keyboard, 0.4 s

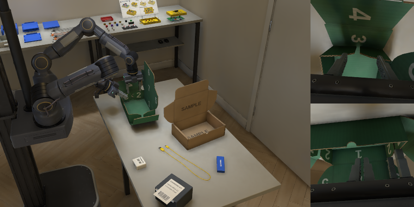R -199 975 1571, 72 66 22, -29 0 96, 6. L -153 1005 1689, 1 100 0, 96 -1 30, 65. Base. Camera 1085, -1 55 84, 100 2 0

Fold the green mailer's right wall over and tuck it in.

R> d58 r10 s91 k4 j13 z8
